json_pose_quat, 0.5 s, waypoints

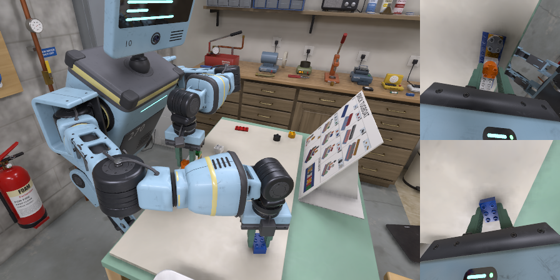R 632 -271 28, 0 -1 -100, 92 39 -1, 31. L 358 -134 102, 0 0 -100, -100 -8 0, 30. Base. Camera 648 -690 571, -30 80 -52, 93 37 3
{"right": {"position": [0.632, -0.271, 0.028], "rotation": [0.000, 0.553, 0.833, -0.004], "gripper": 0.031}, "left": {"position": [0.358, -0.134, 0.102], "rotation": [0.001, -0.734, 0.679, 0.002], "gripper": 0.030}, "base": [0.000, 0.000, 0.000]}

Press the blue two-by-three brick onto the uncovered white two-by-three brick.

{"right": {"position": [0.633, -0.271, 0.029], "rotation": [0.000, 0.553, 0.833, -0.002], "gripper": 0.000}, "left": {"position": [0.358, -0.134, 0.084], "rotation": [0.002, -0.734, 0.679, 0.001], "gripper": 0.000}}
